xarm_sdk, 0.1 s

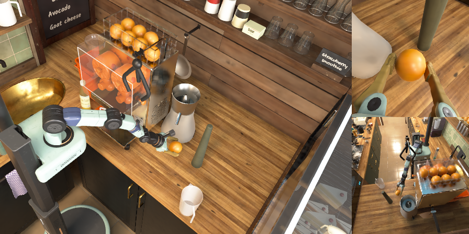R 487 -308 1006, 62 -44 -65, -72 -65 -24, 65. Camera -301 -710 2264, 57 32 -76, 61 -78 13
arm.set_servo_cartesian([487.1, -307.6, 1005.9, -160.1, -46.2, -62.3])
arm.set_gripper_position(549)

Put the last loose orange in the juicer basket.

arm.set_servo_cartesian([472.2, -316.0, 1013.2, -162.1, -44.6, -62.4])
arm.set_gripper_position(507)
